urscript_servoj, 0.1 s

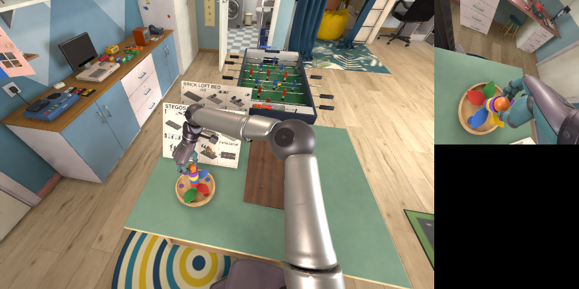R joints -24 62 48 63 -16 76 -100, 386 438 181, 16 -6 -98, -93 33 -18, 26, tips 15 21 124, 25 63 125, 5 61 125, -10 40 62, -21 39 56. Torso joints 682. Base. Camera 6 173 810, 63 24 -74, 36 -93 0
servoj([-0.4134, 1.0789, 0.8452, 1.0914, -0.2759, 1.3276, -1.7494])
rq_move(187)
set_thumb([0.015, 0.021, 0.124])
set_index([0.025, 0.063, 0.125])
set_middle([0.005, 0.061, 0.125])
set_ring([-0.010, 0.040, 0.062])
set_little([-0.021, 0.039, 0.056])
set_torso([0.682])
set_base([0.000, 0.000, 0.0000])

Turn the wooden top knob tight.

servoj([-0.3547, 0.9391, 0.7537, 1.3175, -0.1575, 0.9399, -1.2625])
rq_move(232)
set_thumb([0.019, 0.062, 0.108])
set_index([0.021, 0.041, 0.116])
set_middle([0.005, 0.040, 0.114])
set_ring([-0.010, 0.040, 0.059])
set_little([-0.020, 0.039, 0.055])
set_base([0.000, 0.000, 0.0001])
